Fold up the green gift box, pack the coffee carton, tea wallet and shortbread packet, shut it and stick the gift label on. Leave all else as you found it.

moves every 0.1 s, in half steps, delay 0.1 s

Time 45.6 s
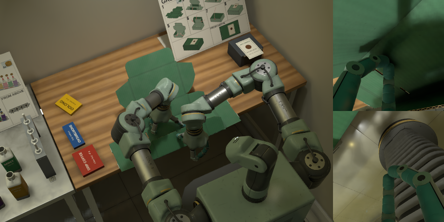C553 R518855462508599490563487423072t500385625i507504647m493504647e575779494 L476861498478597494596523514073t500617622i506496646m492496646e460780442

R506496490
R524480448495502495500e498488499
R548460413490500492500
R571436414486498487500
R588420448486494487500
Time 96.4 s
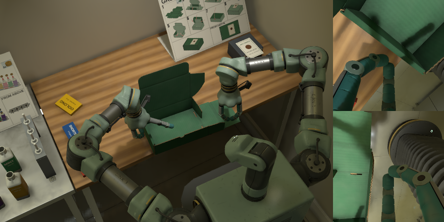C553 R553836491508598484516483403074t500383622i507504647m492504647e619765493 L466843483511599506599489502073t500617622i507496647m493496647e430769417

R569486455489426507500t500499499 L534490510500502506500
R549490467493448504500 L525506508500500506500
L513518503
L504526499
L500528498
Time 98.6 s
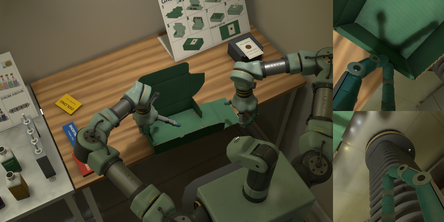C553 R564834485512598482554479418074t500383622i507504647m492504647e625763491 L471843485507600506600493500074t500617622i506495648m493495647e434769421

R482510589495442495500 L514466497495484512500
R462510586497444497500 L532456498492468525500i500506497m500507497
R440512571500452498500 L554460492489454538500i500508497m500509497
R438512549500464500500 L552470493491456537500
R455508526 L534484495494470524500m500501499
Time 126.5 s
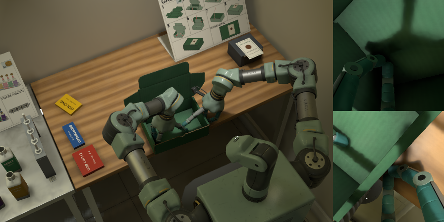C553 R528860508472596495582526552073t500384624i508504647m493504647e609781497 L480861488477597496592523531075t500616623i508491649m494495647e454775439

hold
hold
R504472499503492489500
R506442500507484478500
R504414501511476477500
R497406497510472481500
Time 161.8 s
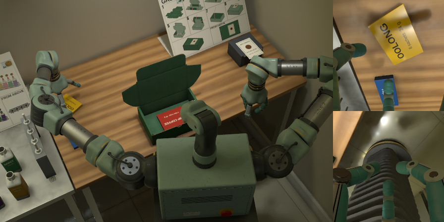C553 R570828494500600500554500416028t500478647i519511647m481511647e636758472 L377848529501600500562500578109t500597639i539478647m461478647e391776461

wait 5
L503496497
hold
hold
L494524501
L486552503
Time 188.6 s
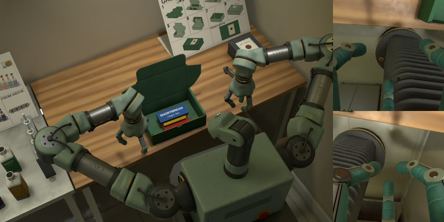C553 R558826501500600500599500512028t500478647i519511647m481511647e627755498 L462826459500600500547500588083t500558647i539478646m461478647e406762417

hold
hold
hold
hold
hold
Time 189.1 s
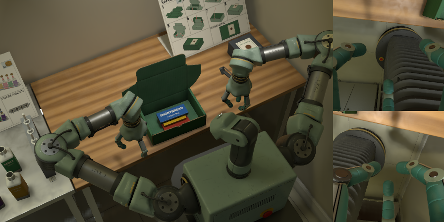C553 R556826501500600500599500515028t500478647i519511647m481511647e626755501 L461826457500600500544500590083t500558647i539478646m461478647e408762411

hold
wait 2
L500498498
hold
hold
R486484518505478505500 L494484524507528502500t500491500i494503500m506503500
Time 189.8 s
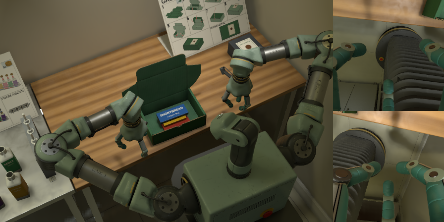C553 R557826501500600500599500515028t500478647i519511647m481511647e626755501 L462826456500600500545500590083t500558647i539478646m461478647e408762411

R469472541509456510500 L486472551513556503500t500486500i489506500m510506500
R455462559514440513500 L480462573520576505500m510506500
R452460562514434513500 L477460578520582505500t500488500i490506500m511506500
R454460563514434513500 L477460578520584505500t500488500i490506500m511506500
R454460563514434515500 L477460578520586505500t500487500i491505500m509505500
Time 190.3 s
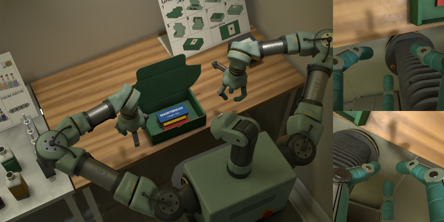C553 R549820511492600505588504548028t500478647i519511647m481511647e623753501 L458820469500599511578493562052t500541647i527485647m474485647e410758412

R454460563514434515500 L477460578522586505500t500487500i495502500m505503500
R452460562514432515500 L477458578522584505500t500490500i499500500m501501500
R452460564514434515500 L477458580522584505500t500494498i491505497m508505497
R452460564514434515500 L477458580522584505500t500496499i498501500m501501500
R454458563514434515500 L477460580522584507500t500493498i494504497m507504497
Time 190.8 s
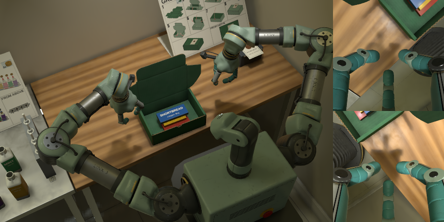C553 R539812525478597507554506584028t500478647i519511647m481511647e619752503 L454812487508597523600491503026t500525646i517490646m483490646e411757414

R454458563514432515500 L477460578522584507500t500487495i488507493m513507493
R454460563514432515500 L475460579522586505500t500500501i500501500m501500500
R452460564516432514500 L475460579522586505500i507496503m493496503
R453460566516434514500 L475460581522586505500i509495505
R456462561514438515500 L478462576520580505500m494497502
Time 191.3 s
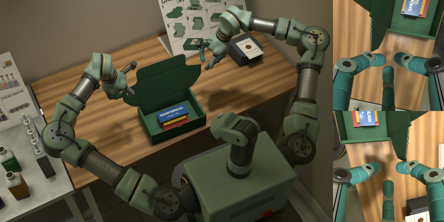C553 R528804539465594503507499600028t500478647i519511647m481511647e610753506 L449803505522593529582498443022t500521646i516491645m485491645e415757422

R469472541511456512500 L486472551516556504500
R486484518506476507500 L494484524509530504500
R497492503
hold
hold
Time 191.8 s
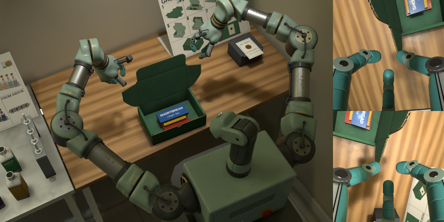C553 R523800546460591499483494598028t500478647i519511647m481511647e605754507 L446800513529592528561505421027t500522647i519489647m481489646e419757427

hold
R496536493500502500500 L508538500
R490572486498504500500 L516572500
R490584484 L518584499
R490570486 L516568500
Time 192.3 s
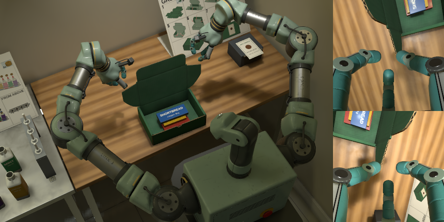C553 R522807545460591499484494598028t500478647i519511647m481511647e606759509 L448807513528592528561506421027t500522647i519489647m481489646e417762428

R493556487500502500500e496524507 L514554498
R493548487 L514546497
R496532491 L509532496
L505516497
hold
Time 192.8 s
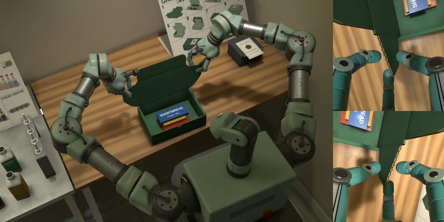C553 R520818543460591499485495599028t500478647i519511647m481511647e606762510 L450817513528592528560506421027t500522647i519489647m481489646e416767428

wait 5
L503496497
hold
hold
hold
Rt500505500i496498500m504498500 Lt500495500i496502500m503502500
Rm505497500 Li495502500m504502500
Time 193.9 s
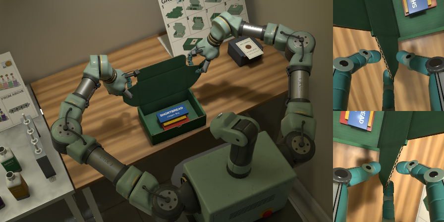C553 R520818543460591499485495599028t500478647i519511647m481511647e606763510 L451818513528592528561506421027t500522647i519489647m481489646e416767428

Rt500506500i496498500m505497500 Lt500495500i495503500m504502500
Rt500506500i496497500m505497500 Lt500495500i495503500m504502500
Rt500505500i496497500m505497500 Lt500495500i495503500m504502500
Rt500506500i495497500m506497499 Lt500495500i495503500m504503500
Rt500506500i495498500m506496499 Lt500495500i495503500m504503500
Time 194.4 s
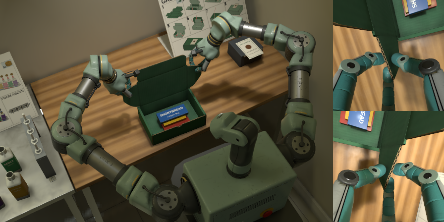C553 R520818543460591499485495599011t500488647i512506647m489507647e606763510 L451818513528592528561506421011t500513647i510494647m487492647e416767428

Rt500500499i495498500m506496499 Lt500500499i495503500m505503500
Ri495497500m505495499 Lt500501499i494503499m505504499
Ri495497500m506495499 Lm506504499
Rt500504499i498499499m503497498 Lm505504499
Rt500507498i496498496m505496496 Lm502502499
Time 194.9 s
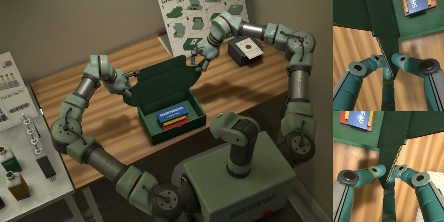C553 R520818543460591499485495599004t500487647i507504648m493505648e606763510 L451818513528592528561506421004t500514647i505497647m492495647e416767428

Lt500495498i494503496m505504496
Ri495498497m505495496
Rm505495497 Li494503497
Lm505503497
R501496496498502500500 L501496496500496498500
R505498488490518502500 L505498488496480491500
R507498478481538507500 L512498481491462482500
R509498471475552508500 L516500473490450476500
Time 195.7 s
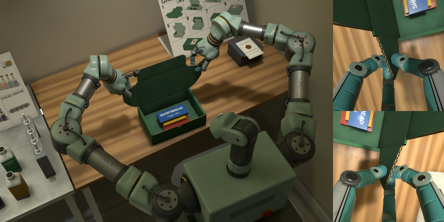C553 R520818542459591498490498599003t500489647i506504646m494506647e608763509 L451818513529591529565503424002t500513647i505498647m492495647e415768427

R508498467473556509500 L520498472487444474500
R504498466471556509500 L522498474487444472500e487508481
R500498467469556508500 L526500479486444471500m505505497
R496498468467556508500m503492497 L525500483486444471500m505506497
R493500471467556508500 L527500485484444469500
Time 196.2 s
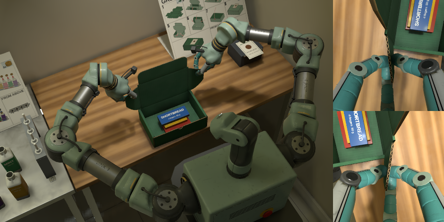C553 R522819537453588498526516595003t500490647i506504646m495508647e614765508 L454818508533588533587484453003t500512646i504497647m493493647e412769422

R490500470468556510500 L527500485484444469500m505507497
R490500470468556510500 L529502486484444469500
R488502470466556511500 L530502488484444469500m505506497
R486504471466556511500t500505498m504493497 L532504490483444467500
R486506471464554511500 L534506489485446467500
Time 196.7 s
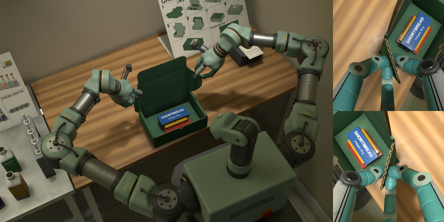C553 R520819532446584499560539570003t500489647i506504646m495508647e618768508 L459818505538585538592461495003t500513647i504497647m493493647e409772418

R488508468466552511500 L536510487486448469500
R496520460478542512500 L537520476494458477500
R503532448495530512500 L538532461505470486500
R512544443509516512500i494496497m500493498 L537546451516486498500
R517554444519506512500e534524489 L533556450520496505500
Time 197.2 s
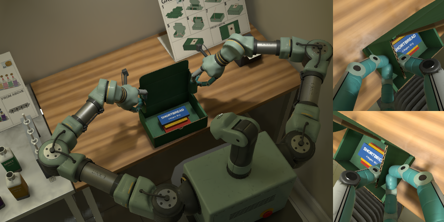C553 R518821525440580504575555538005t500486648i508505647m497508646e623771507 L465821502539580546579446528006t500516648i506495648m494494647e407776414

R516562450523500511500 L525564454523502511500
R516568457525496508500 L521570462524502512500
R513572464527494508500t500509496i493495496m498493500 L516572467525504516500
R512568468528492505500 L515568469523506517500
R509546477520494505500 L511548477518506512500
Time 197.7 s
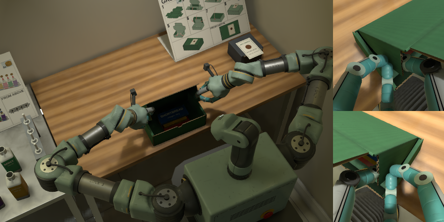C553 R522833515435573519572552546006t500486648i509506647m496507646e629777505 L470833493531573560583448520006t500516648i507494648m494495646e404785406

hold
Ri493494496m499494499
hold
R501500496 L503502497
hold
hold
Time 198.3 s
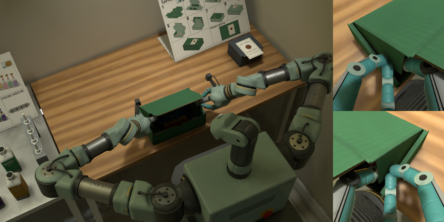C553 R523839513433570524570549553006t500486648i509506647m496507646e631783504 L471838491528570565586451515006t500516648i507494648m494495646e403790404

Lt500494497i494505496m502503498
Lt500498498i500501497m497500499
Lt500502499i508497498m491496500
L501500498500502500500t500504500i510496499m489496501
Ri494493496m500495499 Lt500504500i511496500m489496501
Lt500502500i506497500m491497501
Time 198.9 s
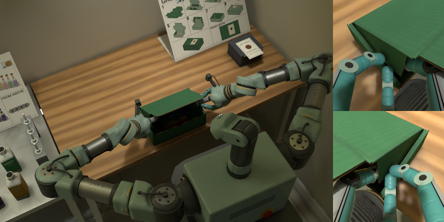C553 R523839513433570524570549552005t500487648i508505647m495507646e631783504 L471839490529570565586451514021t500520647i516491646m485490646e403790404

R500498498500500500500 Li502499500m493499501
Lm498500501
Lm502501500
hold
hold
hold
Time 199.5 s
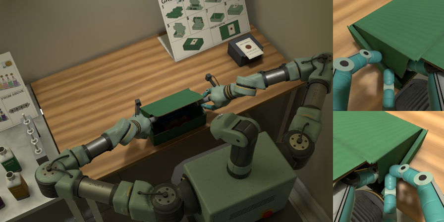C553 R523839513433571524570548552005t500487648i508505647m495506646e631783504 L471839490529570565586451514025t500520647i518490646m482490647e403790404

L508494483500502500500m501500500
L518490458498504500500
L503484441494510501500e488474462
L463476437486520503500
L425470451482528503500
L404468488480534501500
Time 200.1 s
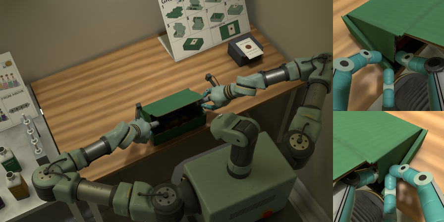C553 R523839513433570524570549552005t500487648i508505647m495506646e631783504 L469837481533574559588453510024t500520647i518490646m482490647e401784394

L399472526480536501500
L409480571480536501500
R502500500 L431490609482534501500
L453498630482532501500
L468504632484530502500
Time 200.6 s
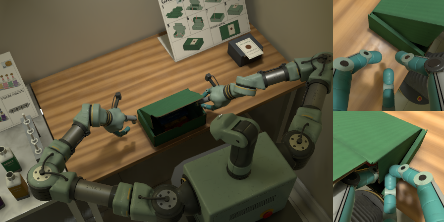C553 R523839513433571524570548552005t500487648i508505647m495506646e631783504 L451833489543581540589455496024t500520647i518490646m482490647e402779399

L483508628486528502500
L521512621486528503500
L564518614485530504500
L594520600483530504500
L602522585485528504500
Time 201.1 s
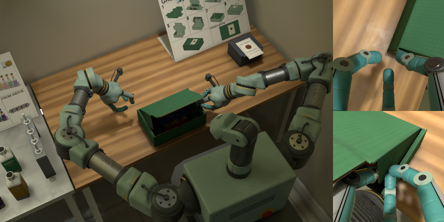C553 R523839513433571524570548552005t500487648i508505647m495506646e631783504 L453836518549585516586454480024t500520647i518490646m482490647e424779441

L592516567488522503500
L560510540492514502500
L529504517
hold
hold
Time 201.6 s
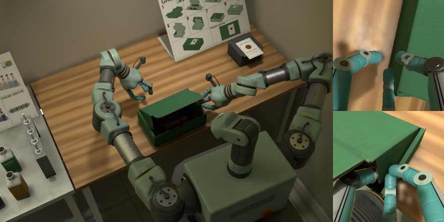C553 R523839513433570524570549552005t500487648i508505647m496507646e631783504 L467839529549587503584453473024t500520647i518490646m482490647e442782456

hold
hold
hold
hold
L500498494
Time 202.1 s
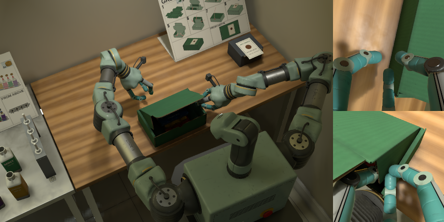C553 R523839513433570524570549552005t500487648i508505647m496507646e631783504 L467840529549587503584453473024t500520647i518490646m482490647e442782456

hold
hold
L499496494
hold
hold
Lt500504500i497501500m503501500
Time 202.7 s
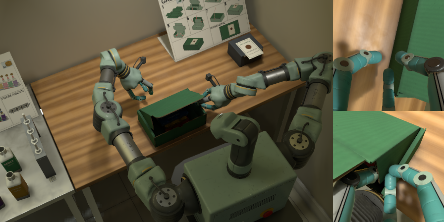C553 R523839513433570524570549552005t500487648i508505647m496507646e631783504 L467840529549587503584453473024t500520647i518490646m482490647e442782456

Lt500519500i491505500m509505500
Lt500529504i491505501m509505500
Lt500530502i492505500m508505500
Lt500530498
Lt500530495
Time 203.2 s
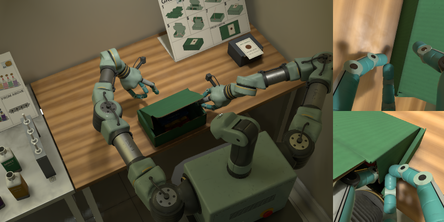C553 R523839513433570524570549552005t500487648i508505647m496507646e631783504 L467839529549587503584453473032t500553650i508495647m492495647e442781456

Lt500530492
Lt500527490
Lt500520491
Lt500514493
Lt500510495
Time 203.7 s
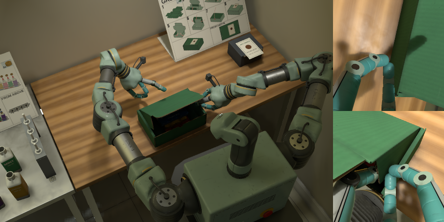C553 R523839513433570524570549552005t500487648i508505647m496507646e631783504 L467839529549587503584453473060t500597636i507496647m493496647e442782456

Lt500508496
Lt500507496
Lt500507496
L506508490501500504500t500507495
L515526480505498511500t500507494
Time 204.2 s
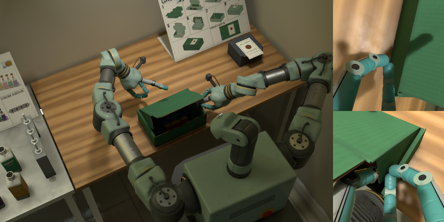C553 R523839513433570524570549552005t500487648i508505647m496507646e631783504 L467840529549587503584454473069t500610629i507496647m493496647e442782456

L524536473507500519500t500507493
L527536470511502528500
L523526478511506526500
Lt500503497
L504504493504502507500
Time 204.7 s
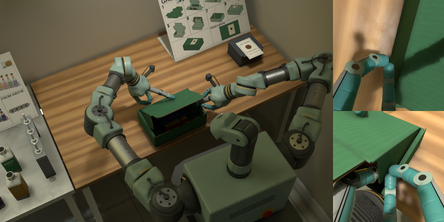C553 R523839513433570524570549552005t500487648i508505647m495507646e631783504 L471847525535593508590468470072t500615624i507496647m493496647e436780452

Lt500501499
Lt500499501
Lt500498502
Rt500506497i496496497m501497499 Lt500498502
Rt500502499i499498499m500499500 L501500498t500498502
Rt500499500i501500500m499500500
Rt500498500i502501500m498501500 Lt500498502
Rt500497500i503502500m497502500
